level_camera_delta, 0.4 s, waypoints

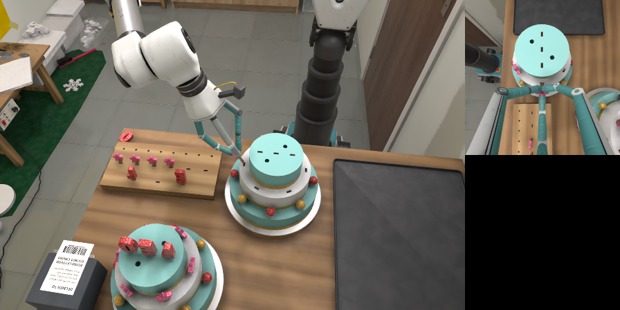R -20 635 497, 36 93 -5, -59 18 -78, 3, tips 0 -8 198, 5 1 198, -9 5 199. Base. Camera 1638, -3 79 61, 100 4 0

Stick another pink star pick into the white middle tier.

R501506499500499500497t500505499i490498497m513493495 B500500500
